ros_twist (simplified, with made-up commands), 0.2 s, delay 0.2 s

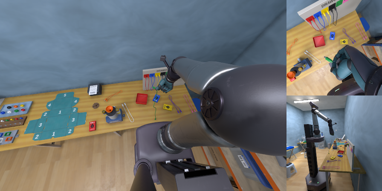R 346 26 382, -21 67 -71, 44 -58 -68, 0, tips 18 39 106, 20 49 108, 7 45 62, -10 43 56, -22 42 50. Base. Camera 8 147 902, 51 -5 -86, -10 -99 0

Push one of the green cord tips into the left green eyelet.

twist: {linear: {x: 0.094, y: -0.156, z: -0.143}, angular: {x: -0.15, y: 0.01, z: -0.82}}
gripper: {position: 0.000}
thumb: {thumb_x: 0.000, thumb_y: 0.000, thumb_z: 0.000}
index: {index_x: 0.000, index_y: 0.000, index_z: 0.000}
middle: {middle_x: 0.000, middle_y: 0.000, middle_z: 0.000}
ring: {ring_x: 0.000, ring_y: 0.000, ring_z: 0.000}
little: {little_x: 0.000, little_y: 0.000, little_z: 0.000}
cmd_vel: {linear: {x: 0.000, y: 0.000}, angular: {z: 0.00}}
